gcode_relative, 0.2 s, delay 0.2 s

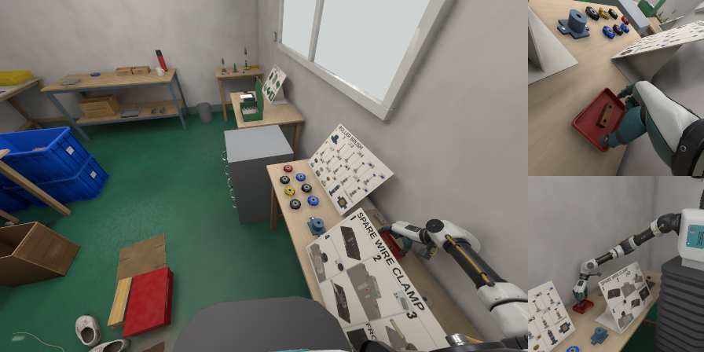R 368 -555 52, 0 -1 -100, 92 39 0, 60, tips 15 -4 124, 15 99 125, 6 44 68, -10 41 60, -22 40 54. Base. Camera 73 -11 765, 70 -4 -71, -6 -100 0

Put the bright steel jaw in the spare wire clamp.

G91 G1 X-7.7 Y-11.0 Z8.2 A-2.0 B-0.6 C-1.8 S59.1
M100 (ring) 0.1 0.0 1.2
M100 (little) 0.0 0.5 1.5
